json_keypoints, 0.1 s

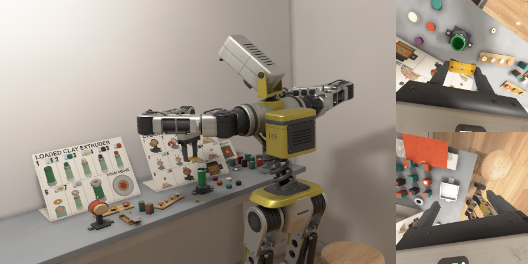R 340 -330 195, 0 0 -100, -84 -54 0, 110. L 395 193 167, 1 0 -100, -37 93 0, 58. Base. Camera -1178 1025 645, 85 -48 -20, -50 -86 -8
{"right": {"points": [339.8, -330.1, 314.5, 395.0, -294.8, 194.8, 285.5, -365.0, 194.3]}, "left": {"points": [393.9, 193.4, 287.4, 380.5, 229.3, 167.2, 408.9, 156.9, 167.6]}, "base": [0.0, 0.0, 0.000]}

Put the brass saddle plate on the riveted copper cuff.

{"right": {"points": [340.1, -330.1, 314.9, 395.3, -295.0, 195.2, 285.9, -365.1, 194.7]}, "left": {"points": [384.0, 245.9, 288.4, 372.2, 281.4, 168.6, 396.7, 211.8, 168.3]}}
